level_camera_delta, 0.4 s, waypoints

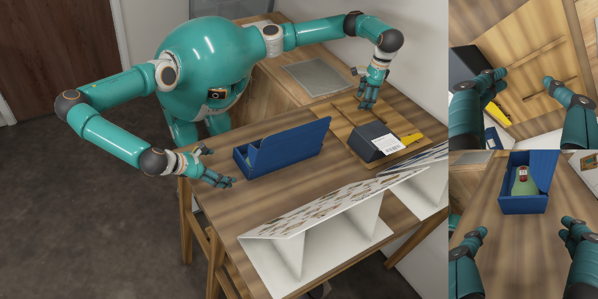R 38 800 645, 75 53 40, 47 0 -88, 116, tips 0 -67 146, 12 66 147, -12 66 147. L 546 744 932, -1 100 -1, 9 1 100, 56, tips 0 40 146, 12 -33 147, -12 -34 147. Base. Camera 1716, 5 74 67, 100 -7 0

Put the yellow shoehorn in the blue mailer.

R500500500500500500499i500500500m500500500 L606508480500459499491t500493500i500504500m500506499
